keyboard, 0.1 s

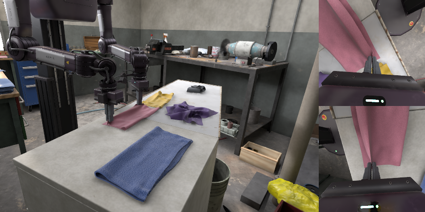R -190 331 745, 0 100 0, 89 0 -46, 3. L -89 330 956, 0 100 0, -44 0 90, 2. Base. Camera 1160, 1 34 94, 100 -4 0

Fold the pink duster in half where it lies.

R> d1 f3 L> f2 s1
